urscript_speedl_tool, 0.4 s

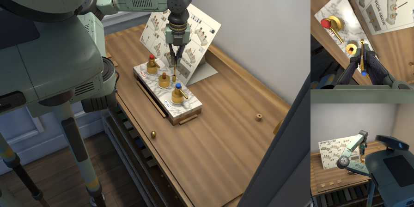R 78 657 842, -1 100 0, 100 1 0, 4. Base. Camera 838, 0 73 68, 100 0 0

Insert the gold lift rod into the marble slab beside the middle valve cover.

speedl(in_tool([-0.002, 0.000, 0.063, 0.00, 0.00, 0.00]), a=5)
rq_move(255)
set_base([0.000, 0.000, 0.000])
